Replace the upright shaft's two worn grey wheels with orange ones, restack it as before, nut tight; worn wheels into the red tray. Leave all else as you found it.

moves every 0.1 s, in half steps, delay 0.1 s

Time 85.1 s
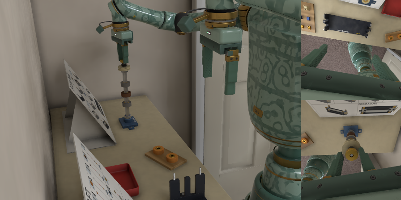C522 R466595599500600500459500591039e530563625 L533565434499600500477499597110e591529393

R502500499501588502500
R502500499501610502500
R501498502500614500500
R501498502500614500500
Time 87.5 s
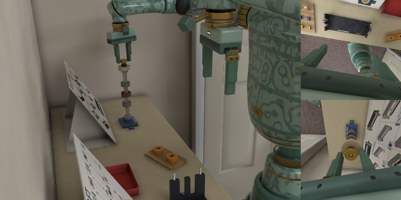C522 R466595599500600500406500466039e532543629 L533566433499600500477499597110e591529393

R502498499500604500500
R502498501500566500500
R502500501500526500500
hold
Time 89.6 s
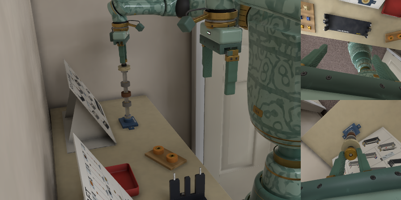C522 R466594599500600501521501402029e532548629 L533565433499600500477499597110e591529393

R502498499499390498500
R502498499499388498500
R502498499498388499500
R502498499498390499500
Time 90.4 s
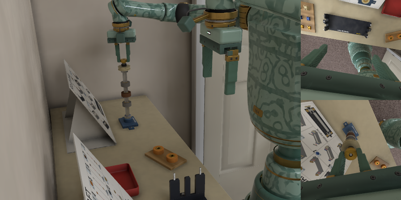C522 R466594599499600500599501515029e532554629 L533565434499600500477499597110e591529393

R500498500498390499500
R500498500498388499500
R499498498499388498500
R499498498500390500500
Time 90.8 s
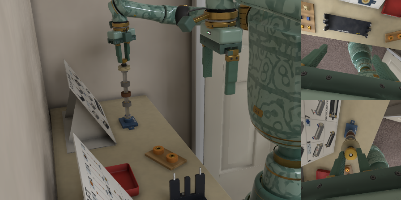C522 R467594599500600500557500582029e531558628 L533565434499600500477499597110e591529393

R499498498498390501500
R499498498498390501500
R499498498498398501510
R499498498498434501500
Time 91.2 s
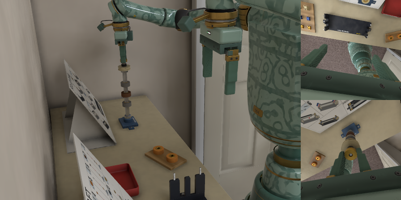C522 R467594600500600500481500598032e530561626 L533565434499600500477499597110e591529393

R502500499499482498500
R502500499500542500500
R500498500501586502500
R501498502501608502500
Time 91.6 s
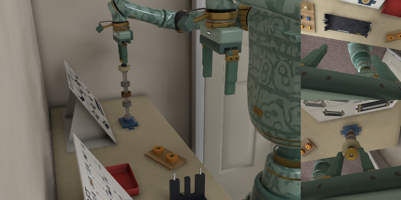C522 R466594599500600500492500600039e531560627 L533566433499600500477499597110e591529393

R502500501500612500500
R502500499500612500500
R500498500502612499500
R500498500502610499500
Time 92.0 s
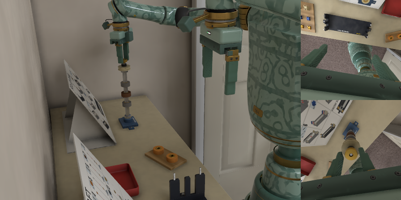C522 R466594599500600500559500581039e531556628 L533566434499600500477499597110e591529393

R502498499501610502500
R502498501501610502500
R501498502501610502500
R501500502502610499500
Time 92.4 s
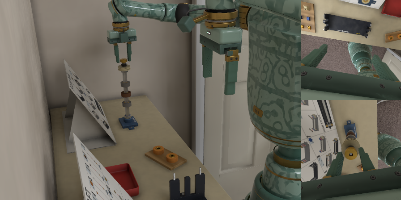C522 R466594599499600500600501503039e532553629 L533565434499600500477499597110e591529393

R502500499502610499500
R502498499500610500500
R501498502501610502500
R501500502501612502500
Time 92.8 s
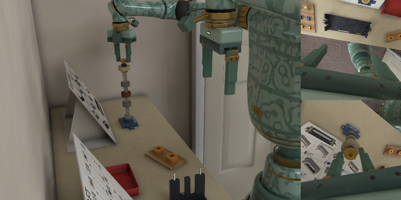C522 R466594599500600500578500437039e532549629 L533566433499600500477499597110e591529393

R502500499500612500500
R502498499500610500500
R502498499500610500500
R500498500502612501500
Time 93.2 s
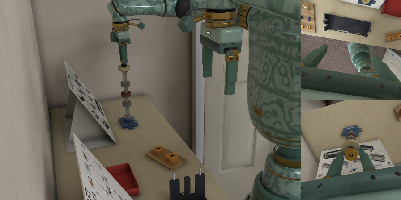C522 R467594599500600500499500400039e532547629 L533566433499600500477499597110e591529393

R500498500502612501500
R502498499500610500500
R502498499500610500500
R501500502501610502500
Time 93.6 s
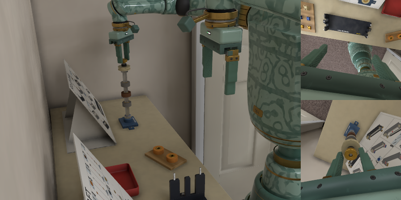C522 R467594599501600500433500425039e532543629 L533566433499600500477499597110e591529393

R500500500501610502500
R502498501501610502500
R502498499502604499500
R500498500500566500500
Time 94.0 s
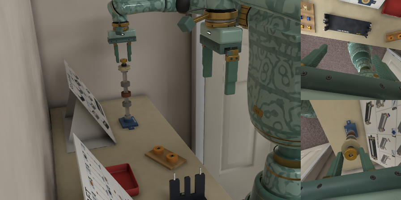C522 R467594599501600500400501505039e532541629 L533565434499600500477499597110e591529393

R500498500
R502500501500504500500
hold
hold
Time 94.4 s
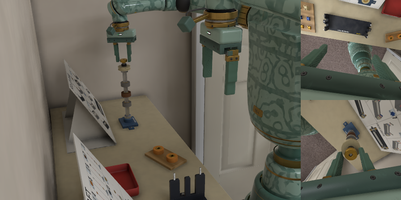C522 R467594599501600500401501516039e533540629 L533565434499600500477499597110e591529393

R500498500500498500486
hold
hold
hold
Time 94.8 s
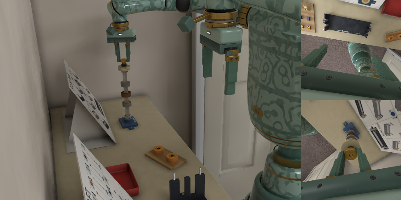C522 R466594599501600500401501516029e532540629 L533565433499600500477499597110e591529393

R502500499500492500500
R502500499500456500493
R502500499500416500504
R502500499498392501500
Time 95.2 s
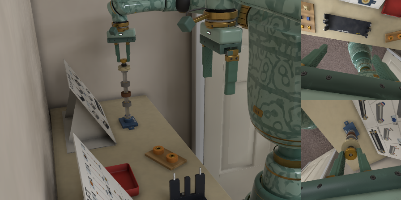C522 R466594599500600500403500475029e532542629 L533565434499600500477499597110e591529393

R502500499498388499500e498510501
R502500499499390498500
R502498499500390500500
R502498499499390498500
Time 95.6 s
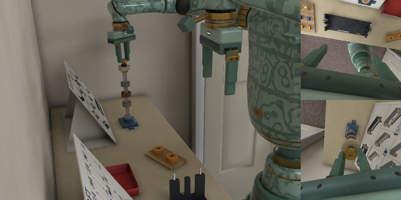C522 R466594599500600500451500413029e532544630 L533566433499600500477499597110e591529393

R502498499499388498500
R502498499498388499500
R502498499498390499500
R502498499498392499500
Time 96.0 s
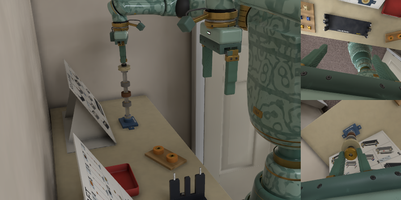C522 R466594599500600500521500402029e532548629 L533565433499600500477499597110e591529393

R502498499500390500500
R502498499500388500500
R502498499498388499500
R502498499498390499500
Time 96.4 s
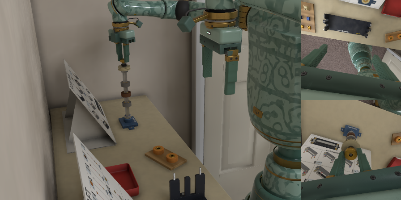C522 R466594599500600500585500447029e532551629 L533566433499600500477499597110e591529393

R502498499499390498500
R502498499500388500500
R502498499498388499500
R502498499498390499500
